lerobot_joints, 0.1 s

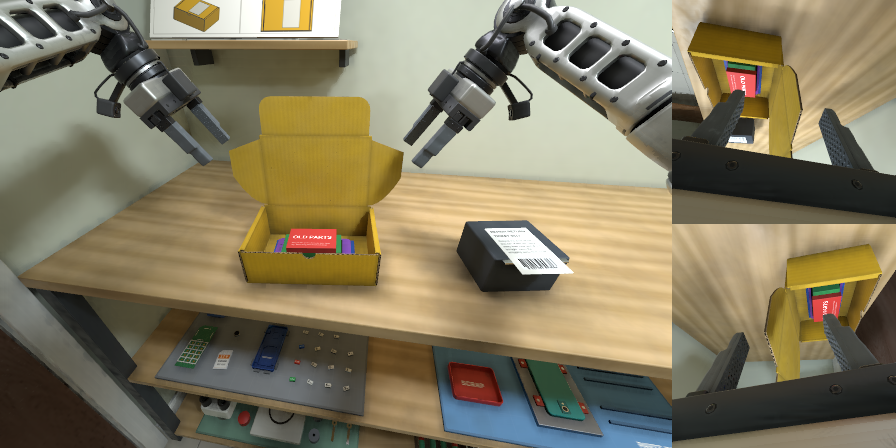R joints 99 27 -70 52 -74 93 -60, 593 -140 1000, 11 53 -84, -99 3 -11, 77. L joints 113 26 -111 34 -39 92 -84, 603 219 999, 7 -53 -84, 99 -4 11, 77. Torso joints 260. Base. Head 0 34. Camera 129 0 1152, 83 0 -56, 0 -100 0
{"right_j1.pos": 98.8, "right_j2.pos": 26.9, "right_j3.pos": -69.6, "right_j4.pos": 51.5, "right_j5.pos": -73.5, "right_j6.pos": 93.0, "right_j7.pos": -59.7, "right_grip.pos": 70, "left_j1.pos": 112.7, "left_j2.pos": 26.5, "left_j3.pos": -110.8, "left_j4.pos": 33.8, "left_j5.pos": -38.9, "left_j6.pos": 92.4, "left_j7.pos": -84.5, "left_grip.pos": 70, "t1.pos": 259.8, "forward.pos": 0.0, "left.pos": 0.0, "turn_left.pos": 0.0, "pan.pos": 0.0, "tilt.pos": 34.0}

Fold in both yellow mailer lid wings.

{"right_j1.pos": 99.7, "right_j2.pos": 26.2, "right_j3.pos": -69.3, "right_j4.pos": 50.3, "right_j5.pos": -73.6, "right_j6.pos": 93.9, "right_j7.pos": -59.8, "right_grip.pos": 70, "left_j1.pos": 113.0, "left_j2.pos": 25.6, "left_j3.pos": -110.0, "left_j4.pos": 31.9, "left_j5.pos": -39.4, "left_j6.pos": 93.9, "left_j7.pos": -84.5, "left_grip.pos": 70, "t1.pos": 245.0, "forward.pos": 0.2, "left.pos": 0.1, "turn_left.pos": 0.0, "pan.pos": 0.0, "tilt.pos": 34.0}
